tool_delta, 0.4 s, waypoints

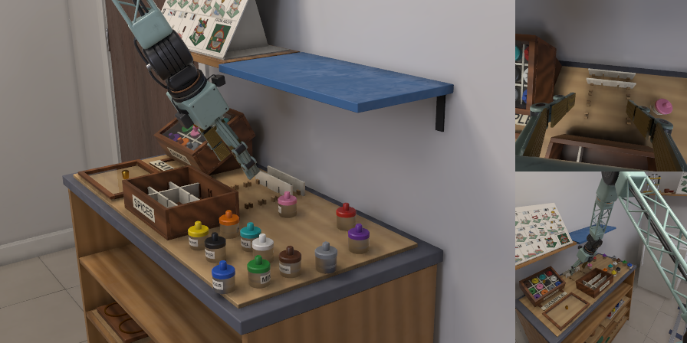R -72 559 1704, 40 85 34, 54 8 -84, 127. Base. Camera 1480, -1 33 95, 100 4 0

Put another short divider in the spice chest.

R544522568492518495548 B500500500
